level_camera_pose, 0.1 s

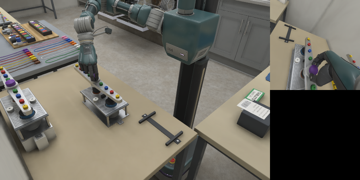R -188 494 765, 1 100 1, 18 0 -98, 27, tips 15 26 124, 24 67 125, 6 68 125, -10 40 60, -21 39 54. Base. Camera 1458, -1 60 80, 100 1 0
R453623441501600501518500402027t500500500i500500500m500500500r500500500l500500500 B500500500

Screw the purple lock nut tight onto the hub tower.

R453623441501600500483500401012t502512497i499493498m500493497r499500498l500501498
